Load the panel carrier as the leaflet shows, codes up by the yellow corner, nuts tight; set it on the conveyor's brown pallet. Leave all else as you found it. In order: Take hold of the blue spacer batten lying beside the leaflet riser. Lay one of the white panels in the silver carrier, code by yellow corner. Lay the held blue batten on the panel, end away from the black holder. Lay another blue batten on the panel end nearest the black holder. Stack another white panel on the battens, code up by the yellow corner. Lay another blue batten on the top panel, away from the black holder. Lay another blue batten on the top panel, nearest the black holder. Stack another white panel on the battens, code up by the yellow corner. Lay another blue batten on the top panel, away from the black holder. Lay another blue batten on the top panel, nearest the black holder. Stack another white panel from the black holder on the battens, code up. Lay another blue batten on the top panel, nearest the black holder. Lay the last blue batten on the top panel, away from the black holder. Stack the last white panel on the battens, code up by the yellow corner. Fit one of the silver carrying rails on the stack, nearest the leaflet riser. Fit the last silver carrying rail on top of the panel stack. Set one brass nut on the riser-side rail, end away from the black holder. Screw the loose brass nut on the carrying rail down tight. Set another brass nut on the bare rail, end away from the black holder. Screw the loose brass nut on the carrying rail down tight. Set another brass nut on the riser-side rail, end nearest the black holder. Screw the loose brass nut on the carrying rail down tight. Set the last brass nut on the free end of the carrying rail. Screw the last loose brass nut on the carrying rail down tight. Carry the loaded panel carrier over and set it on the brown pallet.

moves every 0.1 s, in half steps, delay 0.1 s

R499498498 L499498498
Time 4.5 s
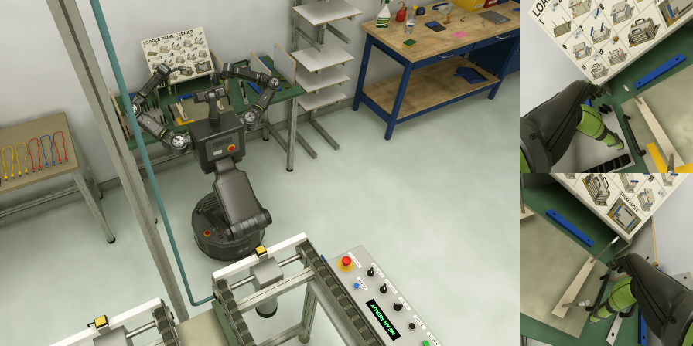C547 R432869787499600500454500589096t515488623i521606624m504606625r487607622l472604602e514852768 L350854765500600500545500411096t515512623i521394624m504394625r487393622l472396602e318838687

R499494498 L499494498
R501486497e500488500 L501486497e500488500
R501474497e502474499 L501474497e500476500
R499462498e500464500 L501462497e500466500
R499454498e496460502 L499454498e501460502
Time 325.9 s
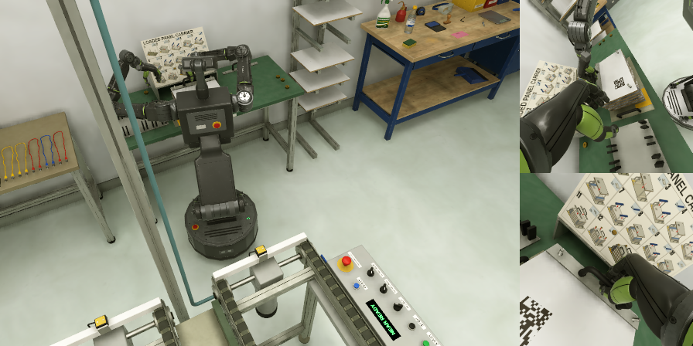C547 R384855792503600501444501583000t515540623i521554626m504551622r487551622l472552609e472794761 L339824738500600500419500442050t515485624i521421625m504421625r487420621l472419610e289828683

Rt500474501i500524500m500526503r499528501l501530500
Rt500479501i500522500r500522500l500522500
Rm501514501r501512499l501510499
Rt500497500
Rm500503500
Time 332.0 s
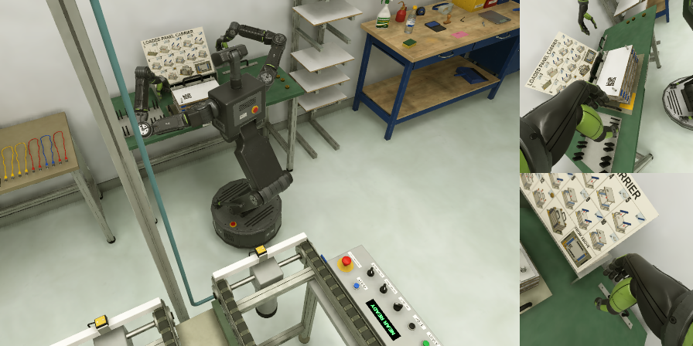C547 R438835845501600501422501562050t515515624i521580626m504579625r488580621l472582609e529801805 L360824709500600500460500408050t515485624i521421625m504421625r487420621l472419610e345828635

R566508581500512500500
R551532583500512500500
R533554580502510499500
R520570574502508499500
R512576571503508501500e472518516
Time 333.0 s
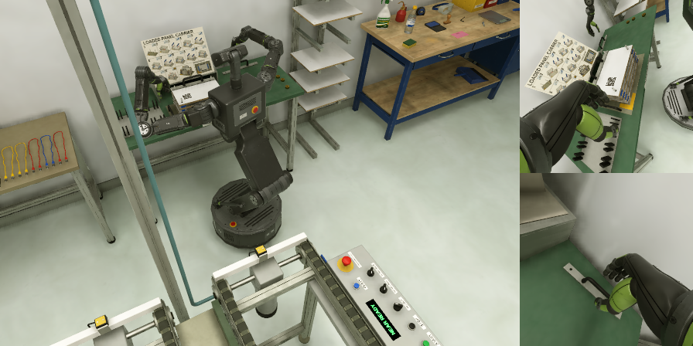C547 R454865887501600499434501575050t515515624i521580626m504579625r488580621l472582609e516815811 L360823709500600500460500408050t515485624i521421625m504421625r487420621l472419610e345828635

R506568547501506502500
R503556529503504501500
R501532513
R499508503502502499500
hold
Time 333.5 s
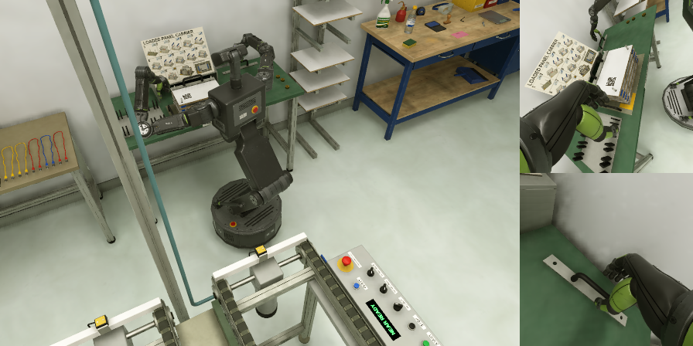C547 R455879897500600500437500578050t515515624i521580626m504579625r488580621l472582609e507823813 L360824709500600500460500408050t515485624i521421625m504421625r487420621l472419610e345828635

hold
hold
hold
hold
R498496496
hold
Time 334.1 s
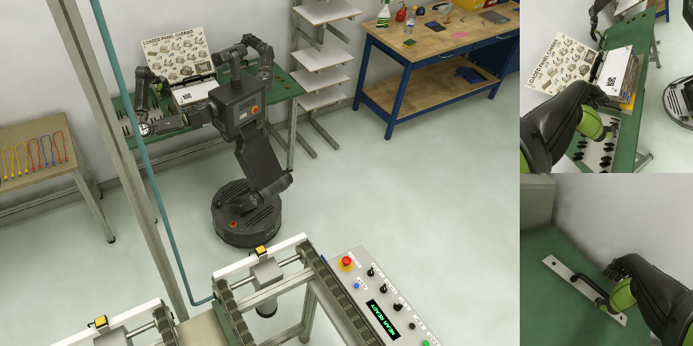C547 R455879897500600500438500578050t515515624i521580626m504579625r488580621l472582609e507823813 L360823709500600500460500408050t515485624i521421625m504421625r487420621l472419610e345828635

hold
hold
R500522494t500511500i500489500m500489500r500490500l500489500
R499546492501502502500t501505500i500497500m500499500r500494500l500494500
R500550494t501516498i500492499m500496499r500494500l500494500
R501538497t500503500i500495500m500495500r500496500l500496500
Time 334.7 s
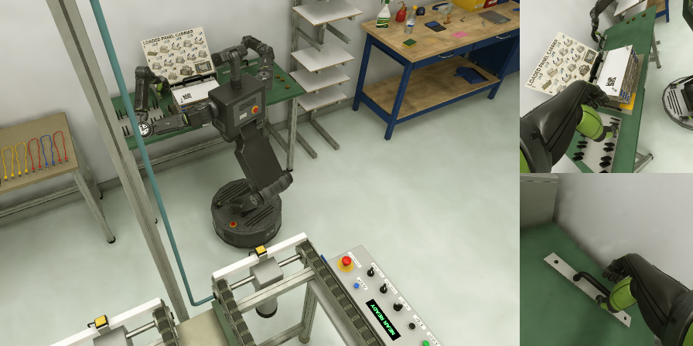C547 R455886896500600500438500579038t515521624i521574626m504575625r488573621l472575609e507826813 L360824709500600500460500408050t515485624i521421625m504421625r487420621l472419610e345828635

R501520497t500502500i500495500m500495500
R501506497m500495500
R501498497500500500500t501508499i500495499m500498499
Rt502519495i500490497m500496498
Rt500502500i500498500m500499500r500494500l500494500
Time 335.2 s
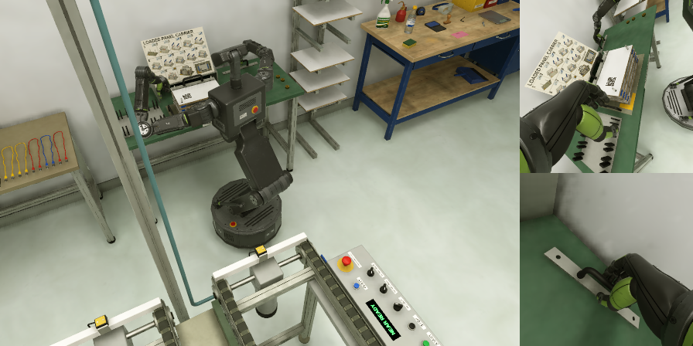C547 R454890896499600500438500579023t516529623i521566625m504568625r488569621l472571609e506828813 L360823709500600500460500408050t515485624i521421625m504421625r487420621l472419610e345828635

Rt499497502i500499501m500497501r500496500l500495500
Rt499495503i500500502r500495500l500495500
Ri500497500m500496500r500495500l500495500
Rt500504500i500495500m500495500l500495500
Rt500505500i500495500m500495500r500495500l500495500
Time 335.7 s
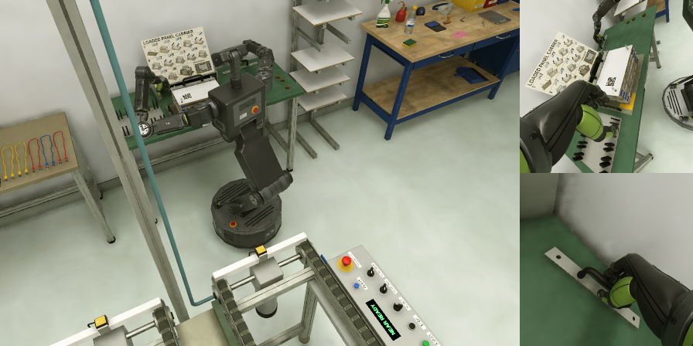C547 R455890896500600500438500579015t515532624i521562625m504564625r488562621l472563609e506828813 L360823709500600500460500408050t515485624i521421625m504421625r487420621l472419610e345828635

Ri500495500m500495500r500495500l500495500
Rt500504500i500495500m500495500r500495500l500495500
Rt500504500i500495500m500495500r500495500l500495500
Rt500504500i500495500m500495500r500495500l500495500
Rt500505500i500495500m500495500r500496500
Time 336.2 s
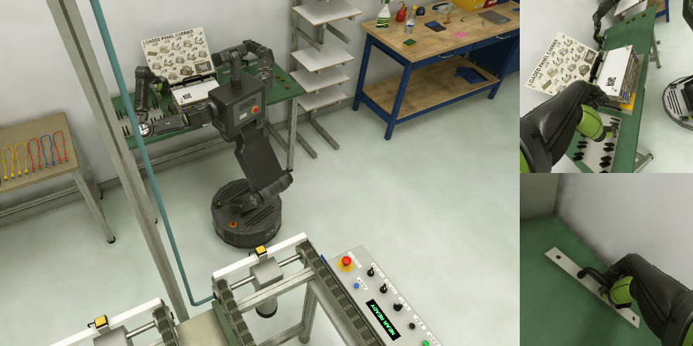C547 R454890896500600500438500579001t515539624i521554626m504556625r488555622l472556609e506828813 L360823709500600500460500408050t515485624i521421625m504421625r487420621l472419610e345828635

Rt500502500i500498500m500497500r500496500l500497500
Rt501514494i499491496m501498498r500496500l500497500
Rt503527488i498483492m501495497
Rt505535481i498481490m501494496l501498499
Rt505532483l502496499
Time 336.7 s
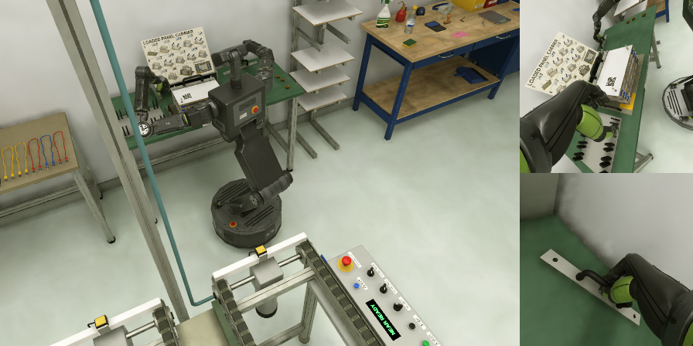C547 R455890896500600500438500579000t515542624i519552626m505550623r487549622l471552610e506828813 L360823709500600500460500408050t515485624i521421625m504421625r487420621l472419610e345828635

Rt504528485i500481491m500496498r500499500
Rt502525487i497480491l501497499
Rl502496498
Ri499478490l502497499
hold
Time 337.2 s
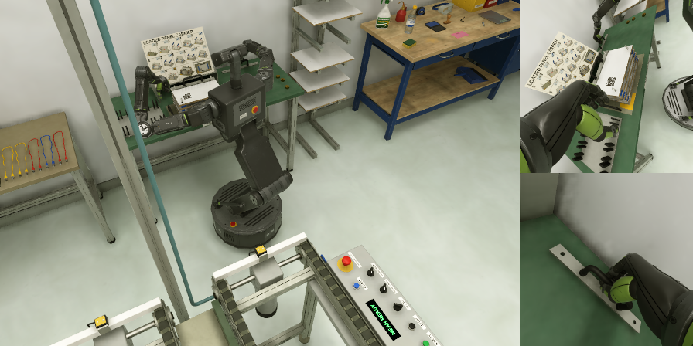C547 R455890896500600500438500579000t515545622i520554626m504549623r487548622l472549609e507828813 L360823709500600500460500408050t515485624i521421625m504421625r487420621l472419610e345828635

R501494497l501499500
Rl501498499
hold
Rt503525488
R501496497
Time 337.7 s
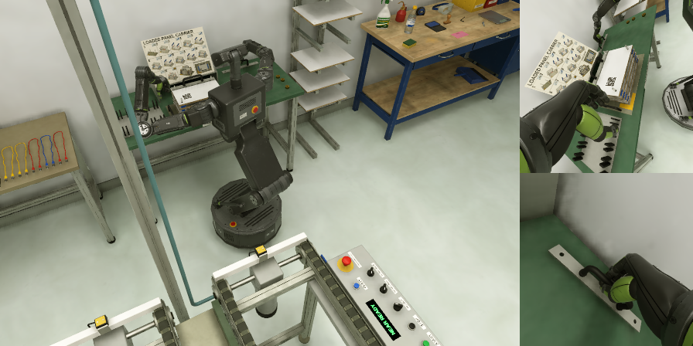C547 R455890896500600500438500579000t516545622i521553626m504549623r487548622l472549609e507828813 L360823709500600500460500408050t515485624i521421625m504421625r487420621l472419610e345828635

Rl502498499
R502482495t503525487
R502458488e518472501
R501438471e538454497
R503434449i498478489e562450492
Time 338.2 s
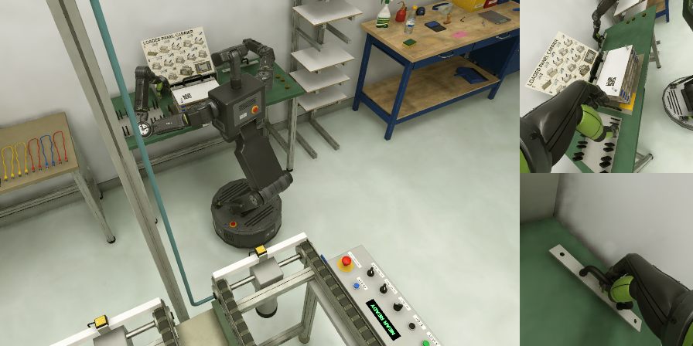C547 R455885895500600500438500579000t516545623i521553626m504549623r487548622l472550609e512822812 L360824709500600500460500408050t515485624i521421625m504421625r487420621l472419610e345828635

R506436430e576456484
R507438417e579462476
R507438413498500501500e572472475
R506440411t503524488e565480473
R506438409e557486475
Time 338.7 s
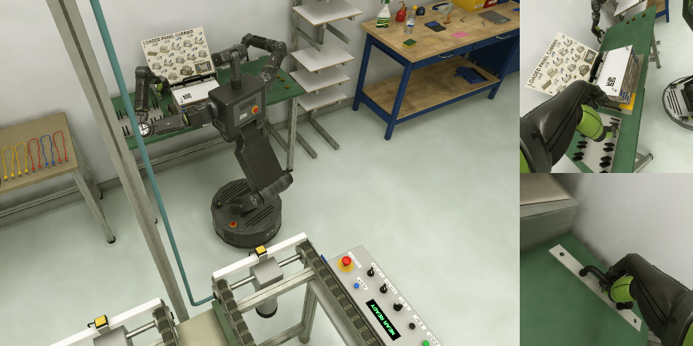C547 R457868874499600500439500579000t516545623i521553626m504549623r487548622l472550609e533813806 L360823709500600500460500408050t515485624i521421625m504421625r487420621l472419610e345828635

R506440409e548492476
R506440409e544494475
R506440411498500501500
R506438411
R506438411
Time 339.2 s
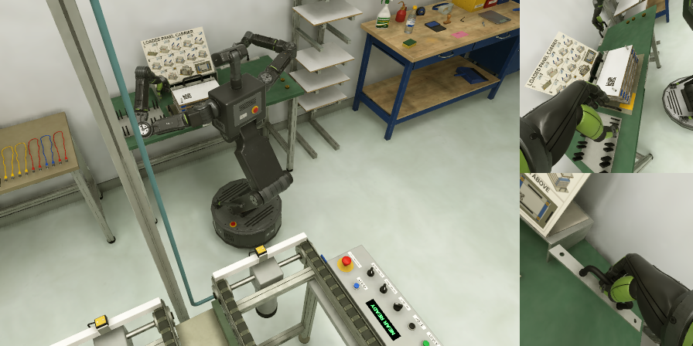C547 R459853850499600500439499579000t516545623i521553626m504549623r487548622l472550609e545812799 L360823709500600500460500408050t515485624i521421625m504421625r487420621l472419610e345828635

R501442409
R493446405
R480456404497502499500
R465470404497504499500
R452482405e461458516
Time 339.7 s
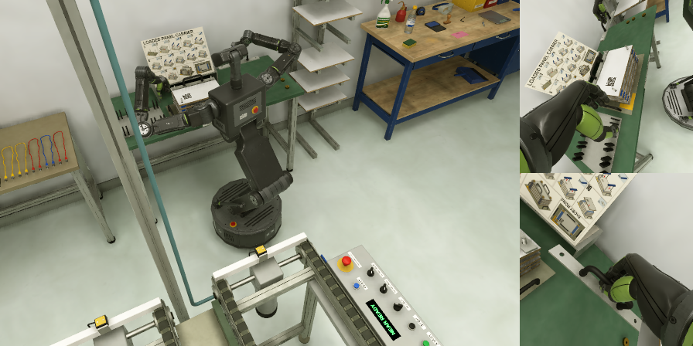C547 R457840825499600500440499580000t516545623i521553626m504549623r487548622l472550609e545809799 L360823709500600500460500408050t515485624i521421625m504421625r487420621l472419610e345828635

R446488405497502499500e449450519
R444488406497504499500e439442519
R446488405500504500500e429442516
R446490405500504500500t503523488e420438511
R445492408498504501500e411436504
